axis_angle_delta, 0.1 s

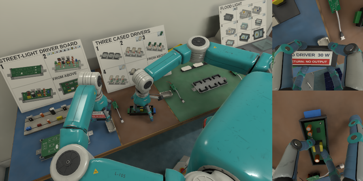R 461 51 28, 8 -1 -100, 18 98 1, 20, tips 0 -16 124, 83 0 118, 0 17 124, -83 0 118. L 537 232 93, 1 0 -100, -2 -100 0, 62, tips 0 37 122, 38 0 123, 0 -38 123, -39 0 123. Base. Camera 96 412 713, 51 -46 -73, -71 -70 -5

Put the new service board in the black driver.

right position: 0.0 0.0 -0.3; rotation: 0.74 -0.43 0.52 0.1; gripper: 0.5; thumb: 0.0 0.6 -0.2; index: 0.1 0.0 -0.1; middle: 0.0 -0.9 -0.3; ring: 0.0 0.0 0.0
left position: 0.0 0.0 0.0; gripper: 4.7; thumb: 0.0 -3.3 -1.4; index: -4.5 0.1 -2.5; middle: -0.3 4.7 -2.8; ring: 4.7 0.1 -2.7
base: 0.0 0.0 0.0
